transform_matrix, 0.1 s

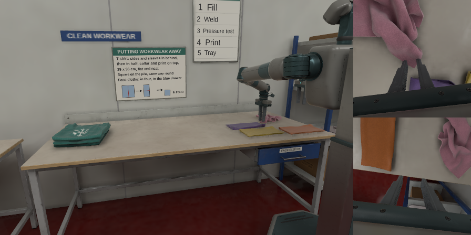R 576 -265 972, 0 0 -100, 100 1 0, 49. L 676 -3 826, 0 0 -100, -97 -23 0, 25. Base. Camera -856 1016 1285, 95 -19 -24, -20 -98 -2
right matrix: -0.009 1.000 -0.001 0.576 1.000 0.009 0.003 -0.265 0.003 -0.001 -1.000 0.972; gripper: 0.049
left matrix: 0.229 -0.973 -0.001 0.676 -0.973 -0.229 0.002 -0.003 -0.002 0.000 -1.000 0.826; gripper: 0.025
base: 0.000 0.000 0.000

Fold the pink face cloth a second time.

left matrix: 0.234 -0.972 -0.001 0.676 -0.972 -0.234 0.000 -0.004 0.000 0.001 -1.000 0.817
base: 0.000 0.000 -0.001
